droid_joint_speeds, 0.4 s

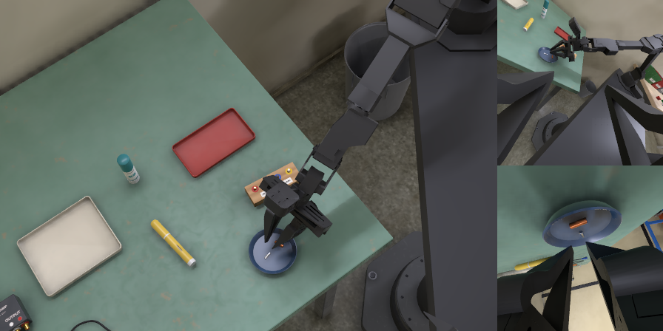R joints 53 47 73 -16 11 20, 474 63 38, 50 58 -65, -74 67 2, 17. L joints 17 -45 153 76 44 111, 254 268 242, 41 -83 -39, -75 -55 38, 66. Camera 424 454 1250, 8 -41 -91, -100 -4 -7

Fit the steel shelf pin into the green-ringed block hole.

[0.02, 0.11, -0.12, -0.10, 0.03, 0.06, 0.74, 0.00, 0.00, 0.00, 0.00, 0.00, 0.00, 0.00]
